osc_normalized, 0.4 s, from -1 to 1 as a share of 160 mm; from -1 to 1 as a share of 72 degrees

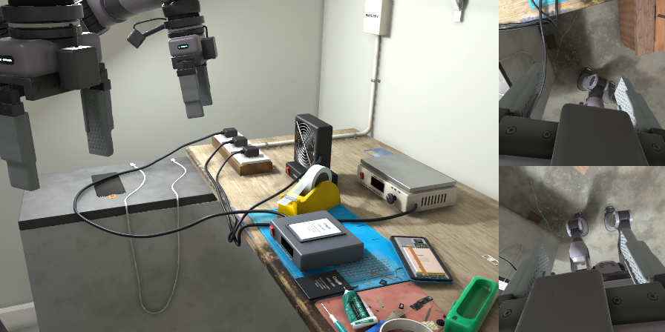R 398 67 326, 0 0 -100, 0 -100 0, 94. L 323 460 288, 16 1 -99, 37 -93 5, 94. Camera 769 -274 497, -40 84 -36, 90 43 0

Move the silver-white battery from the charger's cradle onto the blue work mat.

[0.000, 0.000, 0.000, 0.000, 0.000, 0.000, -1.00, 0.337, 0.315, -0.498, 0.039, -0.076, 0.217, -1.00]
